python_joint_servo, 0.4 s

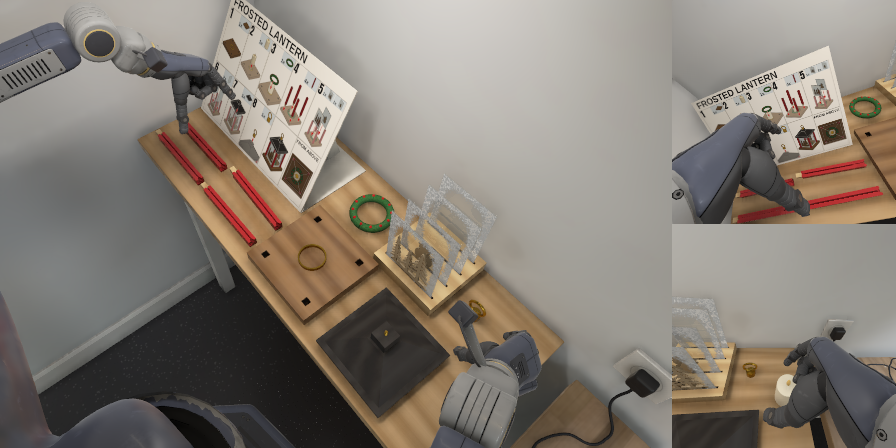R joints 93 41 -97 103 32 -51 55, 498 -302 157, 26 41 -88, 85 -52 1, 46, tips 15 5 125, 15 88 125, 6 44 75, -10 40 66, -22 39 60. L joints 83 69 -87 99 71 -56 21, 495 331 242, 1 -26 -97, -100 -3 0, 72, tips 15 12 123, 16 -106 124, 6 -43 74, -10 -40 66, -21 -39 60. Torso joints 690. Base. Camera 138 -306 900, 42 36 -83, 67 -74 1
right.servo_j([1.619, 0.723, -1.689, 1.805, 0.554, -0.882, 0.967])
right.gripper.move(0.046)
right.move_thumb(0.015, 0.005, 0.125)
right.move_index(0.015, 0.088, 0.125)
right.move_middle(0.006, 0.044, 0.075)
right.move_ring(-0.010, 0.040, 0.066)
right.move_little(-0.022, 0.039, 0.060)
left.servo_j([1.445, 1.207, -1.526, 1.734, 1.247, -0.980, 0.368])
left.gripper.move(0.072)
left.move_thumb(0.015, 0.012, 0.123)
left.move_index(0.016, -0.106, 0.124)
left.move_middle(0.006, -0.043, 0.074)
left.move_ring(-0.010, -0.040, 0.066)
left.move_little(-0.021, -0.039, 0.060)
torso.move(0.690)
base.move(0.000, 0.000, 0.000)

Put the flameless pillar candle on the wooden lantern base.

right.servo_j([1.574, 0.548, -1.617, 1.688, 0.236, -0.887, 1.205])
right.move_middle(0.007, 0.044, 0.074)
right.move_little(-0.021, 0.039, 0.059)
left.servo_j([1.446, 1.208, -1.525, 1.735, 1.248, -0.981, 0.368])
left.move_little(-0.021, -0.039, 0.059)
